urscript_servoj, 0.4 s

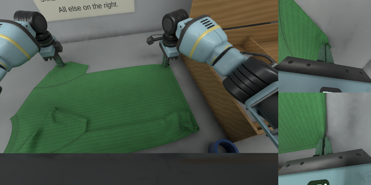R joints 100 10 -65 49 62 -93 111, 656 -129 15, 0 0 -100, 97 24 1, 5. L joints 96 32 -54 47 60 -93 -69, 657 387 14, 0 0 -100, 97 23 0, 2. Torso joints 384. Base. Head 0 57. Camera 192 0 473, 54 0 -84, 0 -100 0
servoj([1.7432, 0.1706, -1.1380, 0.8578, 1.0856, -1.6212, 1.9340]) # right
rq_move(243) # right
servoj([1.6824, 0.5519, -0.9439, 0.8154, 1.0526, -1.6280, -1.1998]) # left
rq_move(251) # left
set_torso([0.384])
set_base([0.000, 0.000, 0.0000])
set_head([-0.0007, 0.9987])

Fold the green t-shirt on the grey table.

servoj([1.7489, 0.1932, -1.1272, 0.9158, 1.0861, -1.6484, 1.9692]) # right
rq_move(239) # right
servoj([1.6970, 0.5928, -0.9303, 0.9260, 1.0574, -1.7011, -1.1455]) # left
rq_move(255) # left
set_base([0.000, 0.000, 0.0002])
